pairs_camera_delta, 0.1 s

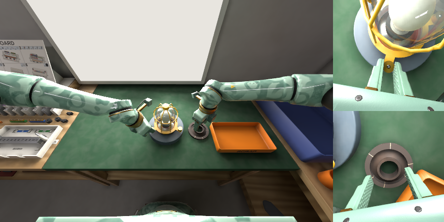R 170 70 559, 1 65 76, 76 -49 42, 60. L -74 85 534, 35 41 84, 58 61 -54, 19. Base. Head 0 49. Camera 526, 0 -66 -75

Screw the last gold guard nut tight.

R: position x=+0 y=+0 z=+0 | L: position x=-1 y=-1 z=+1 rotation rx=+0.0 ry=+12.8 rz=+14.6 grip=-19 | base forward=+0 left=+0 turn_left=+0.0
